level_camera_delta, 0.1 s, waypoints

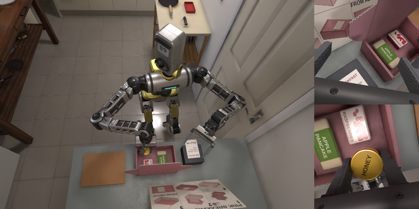R 0 1047 294, 1 97 -24, -100 0 -5, 46. L 262 948 286, -51 61 -61, -77 0 64, 110. Base. Camera 2018, 5 86 50, 100 -6 0

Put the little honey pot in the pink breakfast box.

R518501503500496500490 L500500500499500500500 B500500500
